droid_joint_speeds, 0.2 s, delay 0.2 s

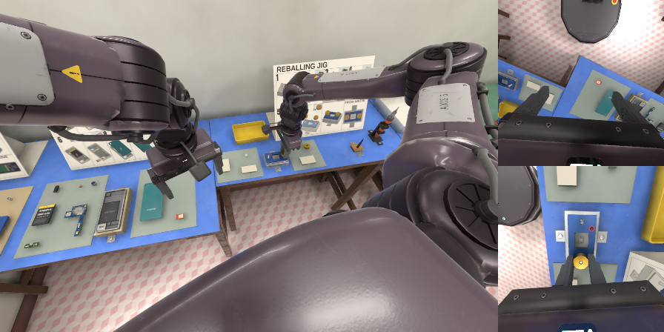R joints 96 65 -123 90 -62 3 -141, 457 -413 52, 0 0 -100, 97 -25 0, 24. L joints 150 -5 -127 111 -29 42 -151, 372 -53 278, 0 0 -100, 0 100 0, 110. Torso joints 764. Camera 117 -41 663, 48 -29 -82, -52 -85 0

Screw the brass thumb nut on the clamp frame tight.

[-0.26, 0.08, 0.37, -0.02, -0.11, -0.09, 2.09, 0.87, 0.00, 0.00, 0.00, 0.00, 0.00, 0.00, 0.00, 0.00, 0.001]
